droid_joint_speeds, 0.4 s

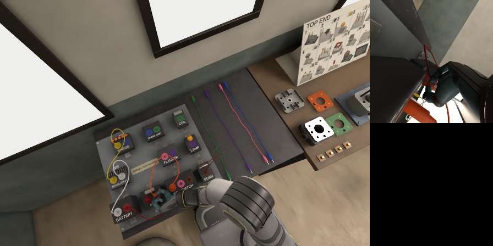R joints -12 35 12 140 -47 -64 -78, 374 282 70, 81 47 -35, -51 86 -1, 2, tips 15 27 91, 16 47 92, 6 37 54. Torso joints 584. Base. Camera 282 130 901, 35 -11 -93, -45 -89 -6

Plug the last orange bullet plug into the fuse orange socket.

[0.01, 0.09, -0.03, -0.04, -0.02, -0.04, -0.04, 1.00, 0.003, 0.018, -0.011, 0.005, -0.017, -0.012, 0.000, 0.000, -0.003, 0.000, 0.000, 0.000, 0.000]
